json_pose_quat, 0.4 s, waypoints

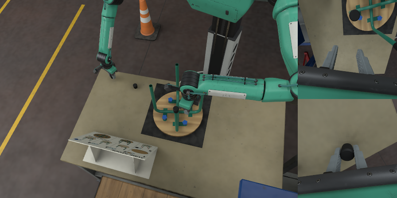R 418 -557 34, 0 0 -100, -14 -99 0, 27. L 549 112 430, -1 0 -100, -100 -10 1, 42. Base. Camera 1001 336 1431, -35 -35 -87, -55 83 -12
{"right": {"position": [0.418, -0.557, 0.034], "rotation": [0.000, -0.998, 0.071, 0.001], "gripper": 0.027}, "left": {"position": [0.549, 0.112, 0.430], "rotation": [0.003, 0.741, -0.672, -0.003], "gripper": 0.042}, "base": [0.000, 0.000, 0.000]}

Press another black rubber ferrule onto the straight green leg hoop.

{"right": {"position": [0.424, -0.537, 0.062], "rotation": [0.001, -0.996, 0.091, 0.002], "gripper": 0.018}}
